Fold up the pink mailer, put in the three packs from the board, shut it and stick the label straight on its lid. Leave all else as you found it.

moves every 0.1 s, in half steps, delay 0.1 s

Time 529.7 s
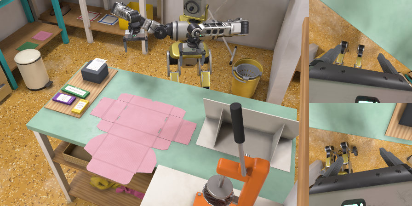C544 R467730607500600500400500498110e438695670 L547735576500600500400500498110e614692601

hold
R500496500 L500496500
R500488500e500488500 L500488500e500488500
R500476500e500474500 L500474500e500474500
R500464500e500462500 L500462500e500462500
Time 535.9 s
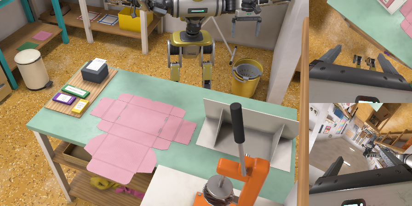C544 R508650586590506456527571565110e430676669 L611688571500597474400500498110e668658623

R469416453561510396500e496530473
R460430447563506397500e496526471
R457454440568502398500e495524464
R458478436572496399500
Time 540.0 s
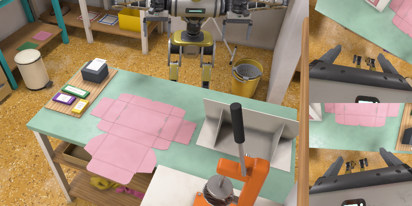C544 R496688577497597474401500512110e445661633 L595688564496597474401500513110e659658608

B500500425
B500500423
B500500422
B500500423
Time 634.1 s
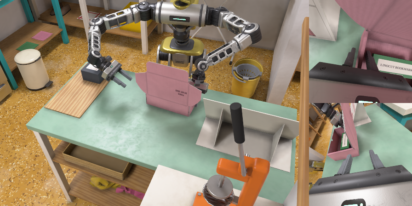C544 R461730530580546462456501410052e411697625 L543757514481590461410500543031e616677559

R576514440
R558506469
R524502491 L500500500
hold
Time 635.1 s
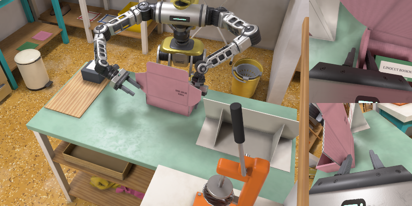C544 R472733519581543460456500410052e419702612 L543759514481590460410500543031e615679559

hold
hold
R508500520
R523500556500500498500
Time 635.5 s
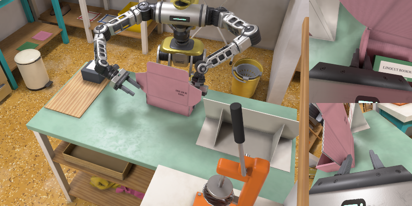C544 R472732519581543460456500410052e419702612 L543759514481590460410500543009e615679559

R537502567
R551500550
R563500521e498490502
R568500498
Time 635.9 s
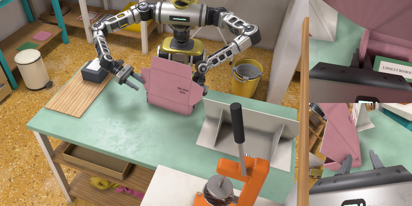C544 R480732531581542460456500410052e414702621 L543759514480590461410499545009e616679559

R563500481
R551500470
R533500468
R515500477500500500500
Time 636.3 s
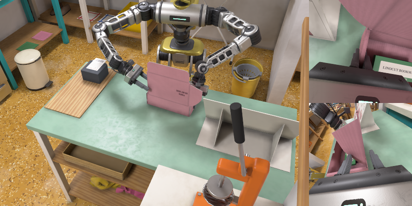C544 R492733527582542461457500410052e418702613 L543759514481590460409500542009e615679559

R505498485500500500460 L497500504500502500500
R500498492500500500460
R498500498500500500460 L498500502
hold
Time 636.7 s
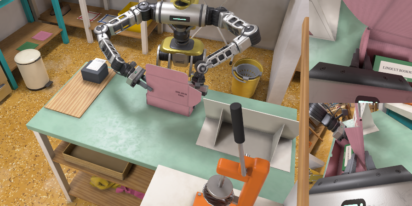C544 R493732524582542461457501410011e419702611 L543759514481590460410500543009e615679559

hold
hold
R500502502498504500540
R502502511498504500540
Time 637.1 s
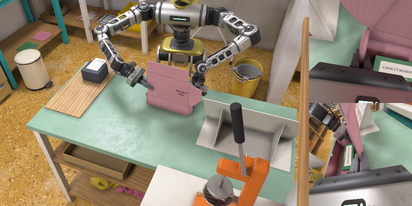C544 R493732524583542462458501409006e419702612 L543759514481590460410500543009e615679559

R490502527500502500540
R471500543500502500527
R451500549
R436500544500500500500e472490557
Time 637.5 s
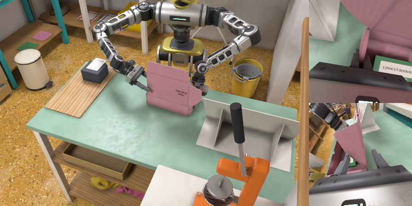C544 R490733530582542461457500410069e416702617 L543759514481590460410500543009e615679559

R433492537
R438482532
R443474529
R443470527
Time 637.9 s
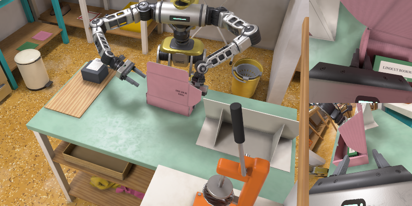C544 R476731538582542461457500410069e410700629 L543759514481590460410500543009e615679559

R465484503505510505490 L505500505500494500500
R504506460516532513500 L513500515500482500500
R534520438521544517491e509468457 L520500521500474500500
R541522439519546516500e513450446 L520500523500472500500
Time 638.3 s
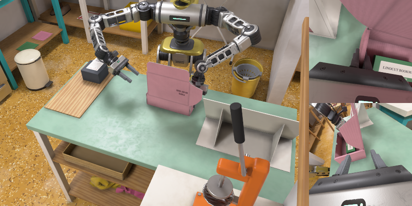C544 R471729536572550453444503417050e410695629 L544759516484590459407500536009e616679559

R539522451517542516490e519438439 L516500522500474500500e500490502
R538520475516536513500e522432452 L512500519500478500500e496492499
R536522502514532513500e520436465 L511500517500482500500
R536522516512530511500e518462471 L508500518500482500500
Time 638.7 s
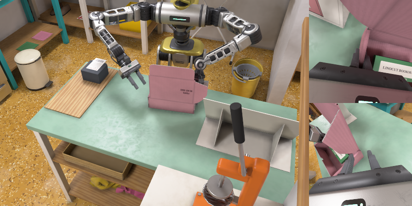C544 R478733528553562443424505435040e413685620 L548759520491590457402500520009e616678559

R538526522514534513490e517496469 L508500520500480500500
R541530529517540516500e524520456 L510500522500478500500
R537526528516540513500 L511500525500476500500
R521512517509526508500 L510500529500472500500
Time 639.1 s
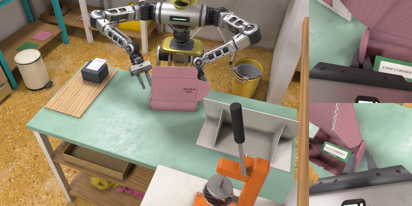C544 R487739534528575439408501460030e419683611 L550759525498590456400500503009e615678559

L508500530500470500500
L506500532500470500500
L506500532500470500500
L504500531500470500500
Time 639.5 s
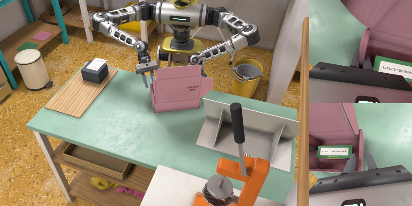C544 R489740535521577439406500467030e420683609 L551759531507590456401500484009e613679558

L502500527500474500500
L501500516500486500500
hold
hold
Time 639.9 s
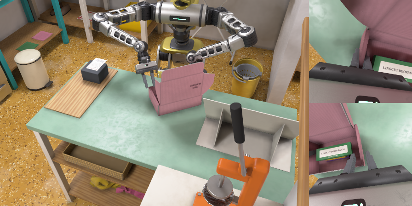C544 R489740535521577439406500467030e420683609 L552759537514590458406500467009e610680557

R504528493
R508554483 L500500500500500500519
R508566479
R506560481500500500470 L500492502
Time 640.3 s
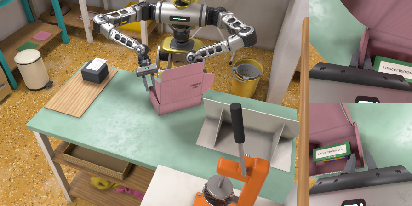C544 R490748533521577440406500467030e422688606 L552759537514590458406500467028e610680557

R504536489 L496458511e501470504
R503512496 L492420521e506450509
L490400527e505444513
L497406526e511448517
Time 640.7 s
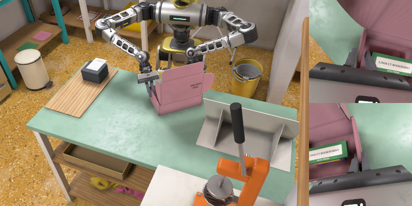C544 R491753531521577439406500467008e423690604 L551747540514590458406499467028e611671559

R500510500500500498500 L515440526
L537476526
L550494515498508502500
L553494501493518503500
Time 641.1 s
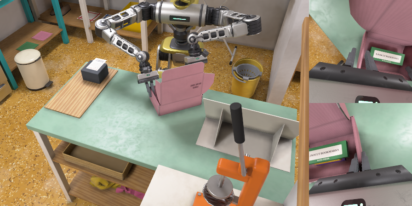C544 R491753531522577439406500467009e423690604 L554736545514590458406499467028e615667562

L550494486486534507500
L544490475478548510504
L541490470475554511500
L538488467475556511505
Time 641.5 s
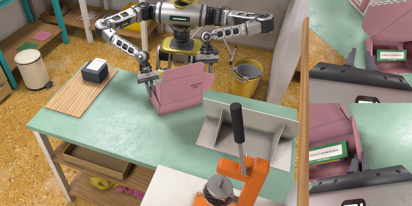C544 R491753531522577439406500467009e423690605 L566734543495584445400491496032e642674578

L538488467475556511500
L539488469475556511506
L536490473477554512500
L532490474477550512505
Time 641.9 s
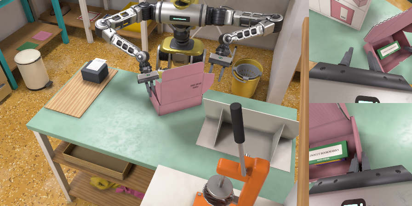C544 R491753531522577439406500467009e423690605 L574732536464571440409486538043e659688604

L526492475480544510500
L522494474482538508500
L518496473482536507500
L512498472482536507504
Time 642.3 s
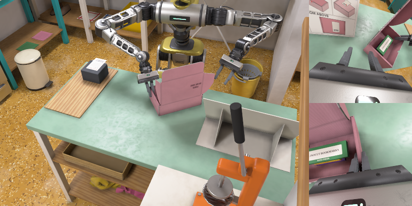C544 R491753531522577439406500467009e423690605 L580730531441559446426487566048e662692613

L504502470482536507500
L498504469484538507500
L493504466482538508500
L483504462482540508500
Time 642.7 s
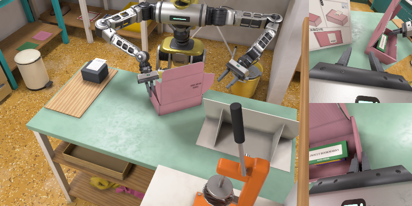C544 R491753531522577439406500467009e423690605 L581730524425550458448493585052e660689606

L474508460482538508500
L461506463489522506500e473498435
Re502500498 L453508470e477508452
L448506477
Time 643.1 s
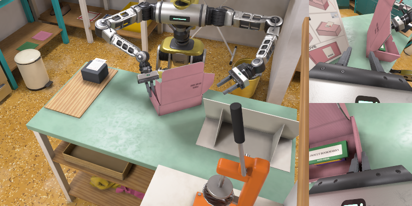C544 R491753531522577439406500467009e423690604 L574732516415542470467500594052e654688592

L452504486
L471502492
L488502510
L488500547
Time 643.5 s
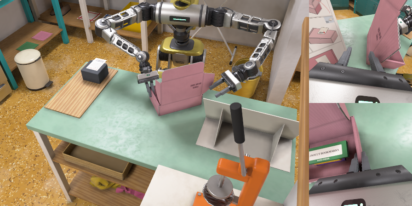C544 R491753531522576439406500467009e423690604 L566733514415543470466500594052e652688588

L477500571
L461500561
L445500538
L434500513
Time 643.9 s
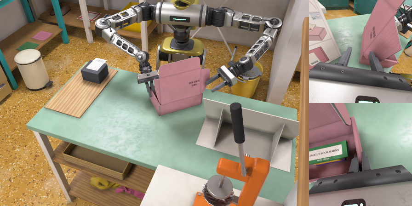C544 R491753531522576440406500466009e423689605 L562733525415542469466500594052e655688593

L434500494
L443500482
L457500473
L477500475
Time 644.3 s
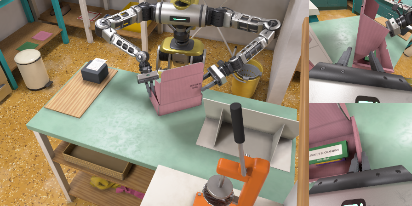C544 R490753530521576439405500468009e423690604 L550733525415543470467500594052e649686585

L493502482500500500460
L500502490500500500460
L499502494500500500460
L498502498500500500492
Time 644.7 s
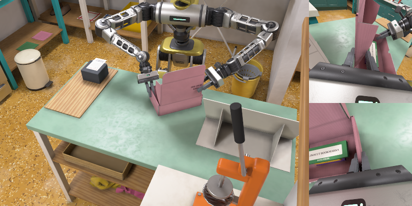C544 R490753530521576439405500468009e423690604 L547732522415542470467500594017e647687581

L500502500500500500495
L498502500500498500500
L498502498
hold
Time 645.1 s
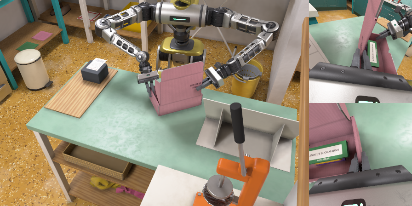C544 R491753530521576439406500467009e423690604 L547732522414542471468500595006e647687581

L498502500500496500540
L499502506500496500540
L507502518500498500540
L528502534500498500525
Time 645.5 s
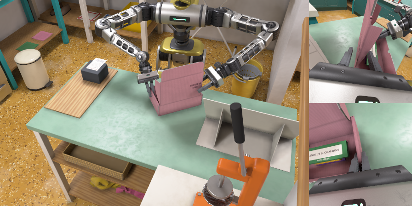C544 R491753530522576439406500467009e423690604 L547733524415542470467500594055e648687583

L550500543
L566500538
L564496526513500507495
L542482515548496522500
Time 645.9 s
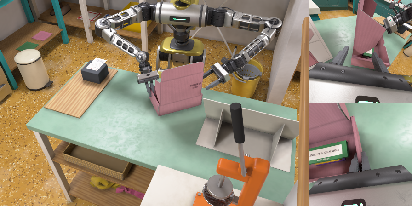C544 R491753530521576439406500467008e423690604 L558732531415542469466499594069e655688593

L519470506573492534495
L508472502565492532500
L504480501546494524500
L504484499537496518500
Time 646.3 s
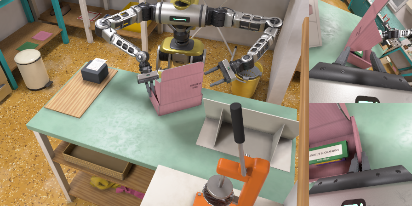C544 R491753530521576439406500467009e423690604 L562726533407532482467449580060e657690597

L502484498536496516500
L502484500536496516495
L504484499535496518500
L506484499537496518500
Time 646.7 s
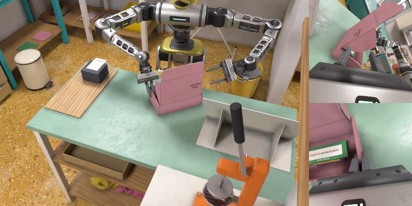C544 R491753530522576439406500467008e423690604 L563723533404526487472429565055e657692597

L504484499537496518500
L504482499535494518500
L504482499537494518495
L507478497548494524500
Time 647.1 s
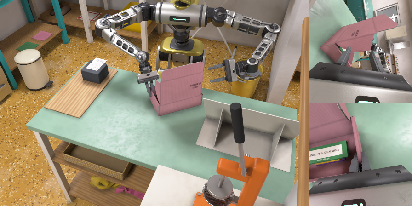C544 R491753530522576439406500467009e423690604 L564720533402516489481411542050e657699599

L509472496561492531500
L509468494571492533500
L500462492583494534500
L490458488593498534497
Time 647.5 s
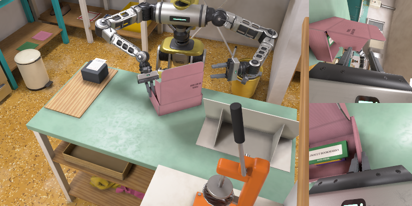C544 R491753530521576439406500467009e423690604 L566712532401497486505401487050e655711603

L487458485599500535500
L487458483601500535500
L489462483601500535500
L489462483599500535497
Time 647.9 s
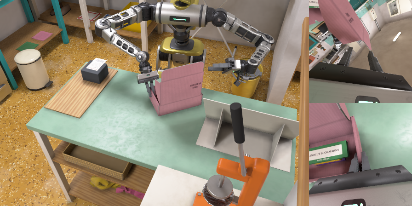C544 R491753530522576439406500467009e423690604 L563704529403485480525432431047e653717602

L489462483599500535500
L489466483590500531500
L494480491555500520500
hold
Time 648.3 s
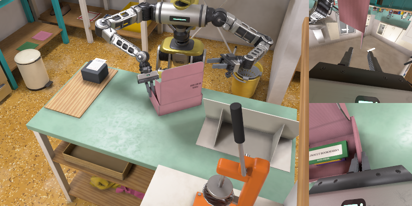C544 R491753530522576439406500467008e423690604 L561696526408479467534499406044e652719603

L500502498
hold
hold
L496502497
L480502490e485512485
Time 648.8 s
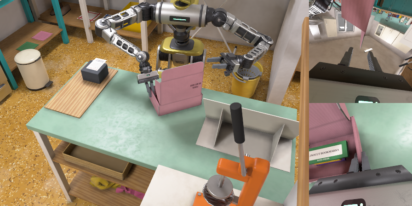C544 R491753530522576439406500467008e423690604 L561696526408479467534500406044e652719603

L461502484500500498500e471524471
L449500481e463530462
L449502481500500500460e463530464
L468500487500500500460e476518477
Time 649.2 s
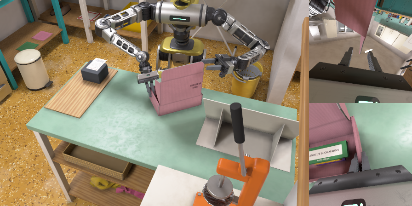C544 R491753530522576439406500467008e423689604 L551697522408479467533500406026e645725596

L489500496500500500474
hold
hold
hold
L497502504493500496500
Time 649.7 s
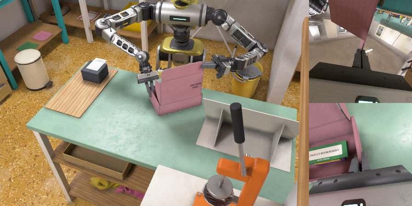C544 R491753530521576439406500467008e423689604 L550696522408479468533500406002e644726595

L490504527460500486500e488526510
L481510553424500474500
L476518565405500468500
L477526563399500465500
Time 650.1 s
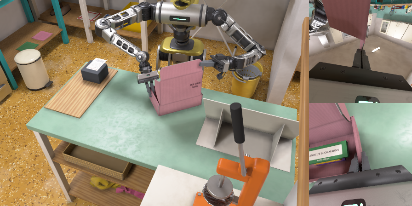C544 R491753530522576439406500467008e423689604 L547697530405481475530462413002e641732598

L477534559399500467500
L481542553399500467500
L482548547399502465500
L486552540399502465500
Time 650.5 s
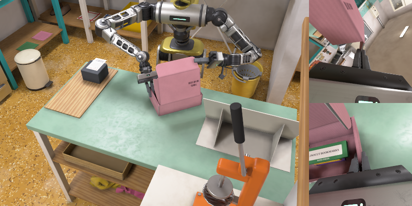C544 R491753530522576439406500467009e423689604 L543703541402490484516412455002e639737601

L487556534401502465500e499512522
L490556527401502465500e501508523
L492556519401502465500e501508523
L496548511414502470511
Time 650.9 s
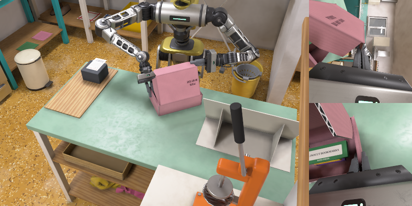C544 R491753530522576439406500467008e423689604 L541714549401506486491404526002e639740606

L497512505487502495500
L500474500563502519512
L506460489586500528500
L510462484576500526506
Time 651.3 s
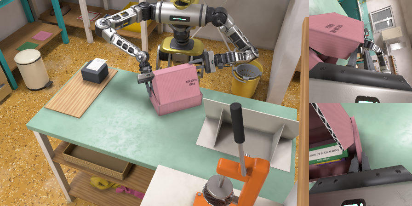C544 R491753530522576439406500467009e423689604 L540716550401507486489406531020e639740607

L512464482569500523500
L518464481565502522500
L544468487559500521500
R502510502502498500519 L564470495546502514500
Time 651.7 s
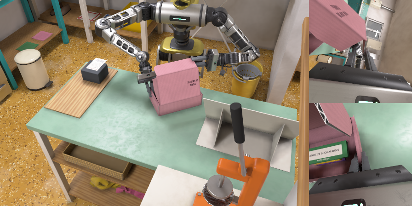C544 R491753530522576439406500467008e423689604 L543709547401498487504401487026e640738605

L550466506511514488500
R500500500 L522458513477528463500
R497480505 L498462508463534453500e505430407
R494464511 L486474497464530458500e468462401
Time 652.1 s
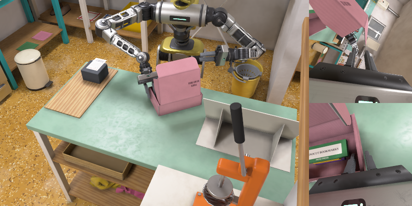C544 R491754531522577440406500466027e423689605 L552700548401511499489403480026e646725597

R495454513 L478480487466530458511e432484394
R495450515 L469484481462532455500e406482384
R491452512500496500500 L464486476459534451521e405452386
R485462495502482502500 L463488472458536448500
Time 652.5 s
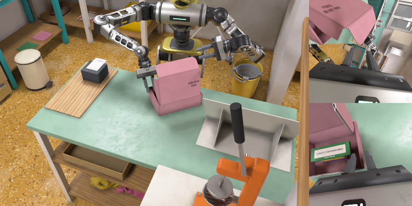C544 R490745534522577440406500466027e421685607 L548696546409540513461408507037e633723579

R483472482503466507504 L465488470458536448509
R486482479504454509500e501472504 L471492473462530455500e446408446
R487486483504446509500 L476492479469524465500e470412467
R491484486504442511519 L480492477472522468510e472412476
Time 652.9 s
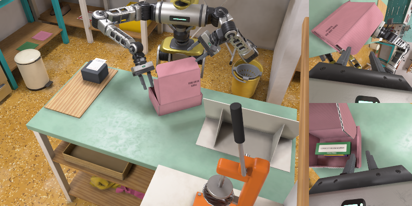C544 R486739531531579447416498446031e420679610 L540694540435574517438435544056e617705561

R491486486505436513500e510532480 L477492475471526465500e468408479
R491484484506430511500e517548469 L475492472467528460500e460402487
R495490483506424511518e535538452 L472490470464530458510e448396493
R506498479507414516500 L466490466461534453500e436390503
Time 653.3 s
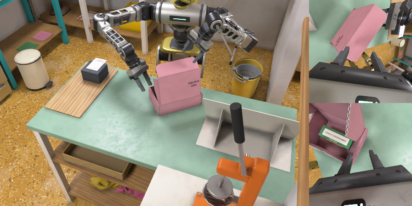C544 R484735527546584472455495411065e424685603 L535692534464593506436470571076e607679556

R519508479507408518519 L463494464457536450510e426388513
R526518485507406518500 L461500461456536448500e416408519
R526530495505422513507 L458504465459532453504e414438519
R524538503502456509500 L453512470467526462500e419468514
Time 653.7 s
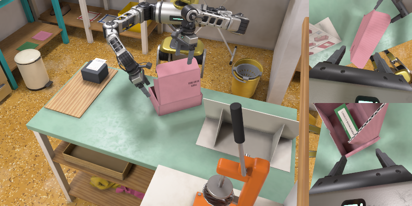C544 R487736524544590504513498401087e439687590 L528691527496599485452511587086e594662559

R515532505501484504500 L454514478479518475500
R507516504500496502500 L462512486490510490500
L477510493
L491506496
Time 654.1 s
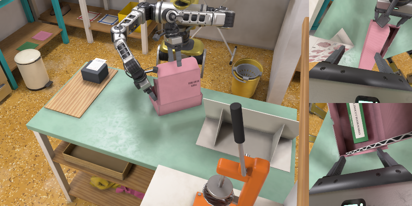C544 R491742525539591514534500406094e447689585 L519693522512594468469534589090e579658561

hold
hold
hold
hold
R500512498 L504502491
